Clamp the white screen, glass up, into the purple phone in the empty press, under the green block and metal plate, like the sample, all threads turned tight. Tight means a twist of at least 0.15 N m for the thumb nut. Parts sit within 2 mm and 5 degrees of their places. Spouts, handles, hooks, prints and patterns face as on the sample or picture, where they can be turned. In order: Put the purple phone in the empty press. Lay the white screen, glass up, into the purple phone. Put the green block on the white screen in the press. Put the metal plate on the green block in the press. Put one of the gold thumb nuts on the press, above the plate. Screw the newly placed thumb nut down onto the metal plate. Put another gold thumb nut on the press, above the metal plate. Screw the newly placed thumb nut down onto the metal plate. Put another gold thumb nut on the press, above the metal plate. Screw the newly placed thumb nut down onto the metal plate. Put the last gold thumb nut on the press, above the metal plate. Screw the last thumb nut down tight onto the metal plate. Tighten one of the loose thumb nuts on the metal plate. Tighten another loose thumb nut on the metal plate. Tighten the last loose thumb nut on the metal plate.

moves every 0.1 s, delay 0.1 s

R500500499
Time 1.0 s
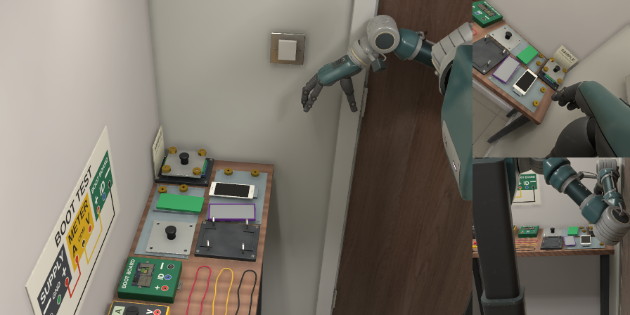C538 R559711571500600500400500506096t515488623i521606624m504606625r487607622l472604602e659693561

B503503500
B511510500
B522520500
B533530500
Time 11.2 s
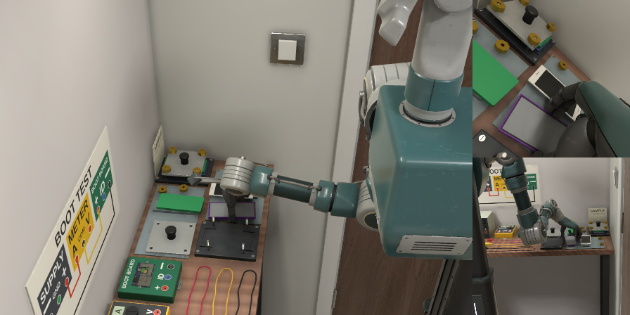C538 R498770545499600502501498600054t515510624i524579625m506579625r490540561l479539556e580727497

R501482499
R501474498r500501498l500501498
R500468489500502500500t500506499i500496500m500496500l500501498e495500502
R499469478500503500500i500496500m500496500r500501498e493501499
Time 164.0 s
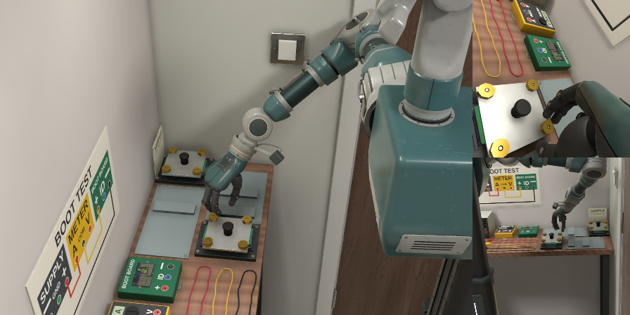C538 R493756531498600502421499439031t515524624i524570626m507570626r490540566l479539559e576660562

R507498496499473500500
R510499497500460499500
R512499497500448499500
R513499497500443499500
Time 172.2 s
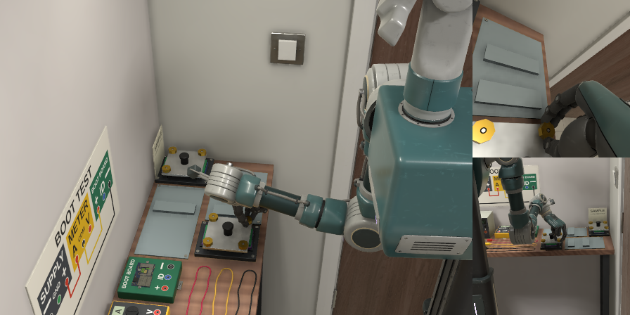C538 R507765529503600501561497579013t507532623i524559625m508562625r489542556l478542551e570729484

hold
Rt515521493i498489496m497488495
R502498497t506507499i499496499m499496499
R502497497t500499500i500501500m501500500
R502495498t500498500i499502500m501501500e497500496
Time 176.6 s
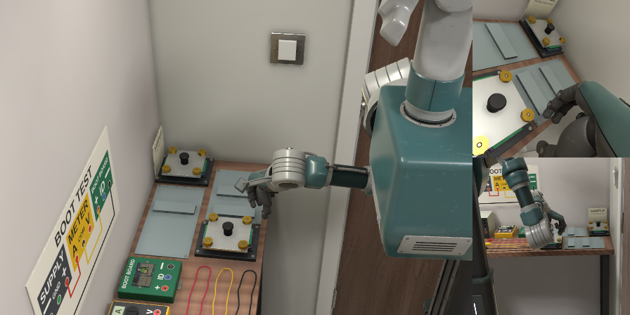C538 R515753524500600501462499593031t514524624i524569625m506570625r490540566l479539559e608717503

done
